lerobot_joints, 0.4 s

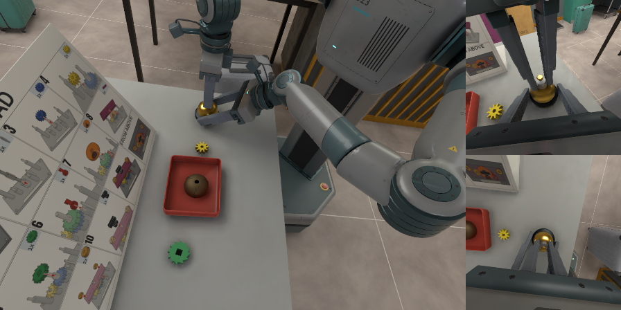R joints 109 46 -113 128 -85 75 -52, 478 -217 65, 0 0 -100, -76 -65 0, 22. L joints 81 9 -104 121 -152 55 -110, 477 -216 19, 34 -68 -65, -89 -45 0, 73. Torso joints 654. Base. Camera 856 138 553, -50 -30 -81, -69 71 16
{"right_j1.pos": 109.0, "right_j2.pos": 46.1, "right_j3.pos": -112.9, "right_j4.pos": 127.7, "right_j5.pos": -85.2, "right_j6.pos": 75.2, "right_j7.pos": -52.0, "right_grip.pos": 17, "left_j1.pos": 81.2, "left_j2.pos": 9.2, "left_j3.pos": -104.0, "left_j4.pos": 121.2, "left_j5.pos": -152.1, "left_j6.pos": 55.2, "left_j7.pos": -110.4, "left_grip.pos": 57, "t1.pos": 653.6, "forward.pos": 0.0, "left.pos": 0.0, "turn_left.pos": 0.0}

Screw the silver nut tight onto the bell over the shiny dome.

{"right_j1.pos": 110.0, "right_j2.pos": 45.5, "right_j3.pos": -114.3, "right_j4.pos": 127.5, "right_j5.pos": -84.7, "right_j6.pos": 74.1, "right_j7.pos": 8.3, "right_grip.pos": 0, "left_j1.pos": 81.1, "left_j2.pos": 9.1, "left_j3.pos": -104.0, "left_j4.pos": 121.1, "left_j5.pos": -152.2, "left_j6.pos": 55.3, "left_j7.pos": -110.4, "left_grip.pos": 49, "t1.pos": 653.8, "forward.pos": 0.0, "left.pos": 0.0, "turn_left.pos": 0.0}
